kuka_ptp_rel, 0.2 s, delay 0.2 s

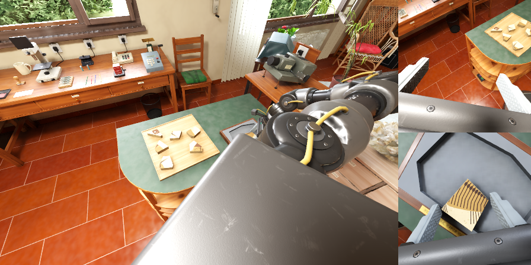R joints 94 113 -132 96 -37 8 -129, 201 -664 43, 32 13 -94, 36 -93 0, 79. L joints 97 59 -62 113 -65 14 -102, 554 238 483, 45 -67 -60, -89 -34 -30, 110. Torso joints 840. Base. Head -52 49. Camera 98 -62 693, 41 -52 -75, -79 -62 0

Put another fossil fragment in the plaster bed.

R: PTP_REL {A1 -1.25, A2 1.31, A3 5.06, A4 2.69, A5 -4.06, A6 -1.34, A7 1.20}
L: PTP_REL {A1 -0.16, A2 0.07, A3 -0.02, A4 0.07, A5 0.12, A6 -0.08, A7 -0.06}
SET_torso({t1 1.1})
